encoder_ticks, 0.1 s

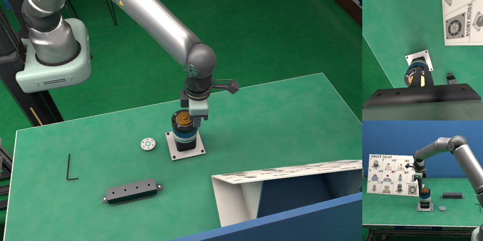R joints 52 43 6 78 -4 59 -34, 443 -462 147, 0 0 -100, -20 -98 0, 7. Torso joints 522. Camera 291 -962 827, 13 60 -79, 97 -23 -2
2644,2537,2111,2940,2000,2719,1656,7,522

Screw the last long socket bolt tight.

2627,2535,2081,2941,2024,2717,1758,0,522
